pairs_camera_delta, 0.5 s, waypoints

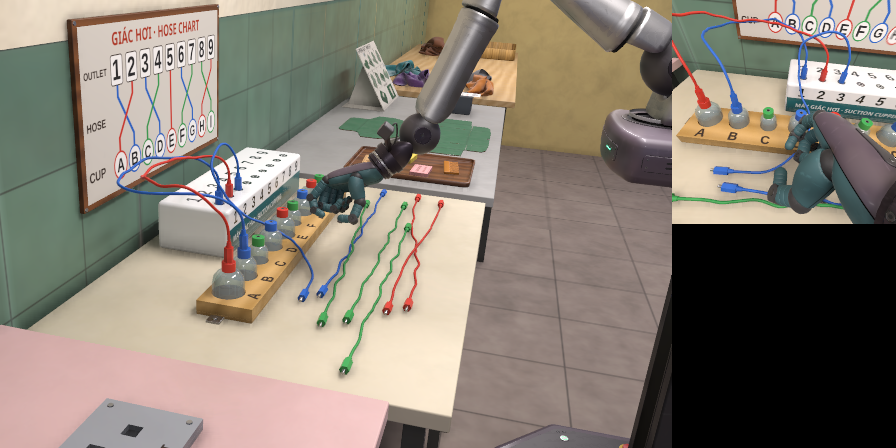R -12 -2 1309, -30 94 -14, -90 -22 38, 14, tips 18 26 106, 17 68 107, 6 43 74, -10 40 67, -21 39 59. Base. Camera 566, 6 -93 -35

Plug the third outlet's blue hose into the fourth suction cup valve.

position x=-15 y=+76 z=-57 rotation rx=+5.0 ry=-12.8 rz=-7.8 grip=+1 thumb thumb_x=+0 thumb_y=-1 thumb_z=+0 index index_x=+0 index_y=+0 index_z=+0 middle middle_x=+0 middle_y=+0 middle_z=+0 ring ring_x=+0 ring_y=+0 ring_z=+0 little little_x=+0 little_y=+0 little_z=+0 | base forward=+0 left=+0 turn_left=+0.0
